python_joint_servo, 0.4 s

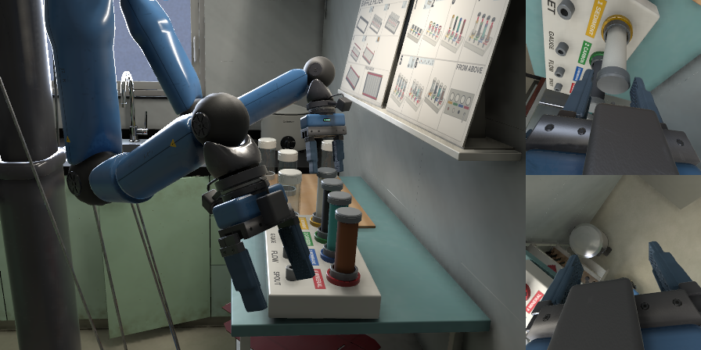R joints 42 -5 127 -1 -93 1, 376 -486 178, 34 -32 -88, -68 -73 0, 94. L joints -15 20 99 19 -109 125, 536 23 190, 7 -33 -94, 98 21 0, 53. Torso joints 800. Base. Camera 310 -1028 486, 7 96 -28, 100 -7 2
right.servo_j([0.734, -0.086, 2.208, -0.009, -1.632, 0.010])
right.gripper.move(0.094)
left.servo_j([-0.262, 0.355, 1.727, 0.326, -1.904, 2.183])
left.gripper.move(0.053)
torso.move(0.800)
base.move(0.000, 0.000, 0.000)

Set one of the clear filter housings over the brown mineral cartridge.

left.servo_j([-0.263, 0.360, 1.747, 0.323, -1.925, 2.156])
